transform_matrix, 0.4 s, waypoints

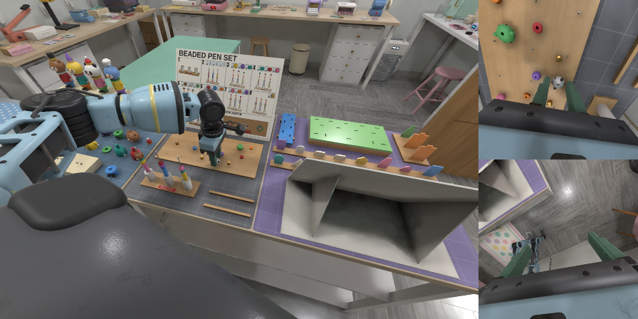R 390 -467 352, 0 0 -100, 0 -100 0, 110. L 529 331 23, -2 0 -100, -97 -24 1, 31. Base. Head 30 48. Camera 184 39 514, 58 33 -74, 50 -87 0
right matrix: 1.000 0.000 0.000 0.390 0.000 -1.000 0.001 -0.467 0.000 -0.001 -1.000 0.352; gripper: 0.110
left matrix: 0.240 -0.971 -0.016 0.529 -0.971 -0.240 0.004 0.331 -0.008 0.015 -1.000 0.023; gripper: 0.031
base: 0.000 0.000 0.000
head: 0.521 0.839

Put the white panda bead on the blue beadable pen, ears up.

left matrix: 0.240 -0.971 -0.015 0.528 -0.971 -0.240 0.004 0.331 -0.008 0.014 -1.000 0.015
head: 0.519 0.839
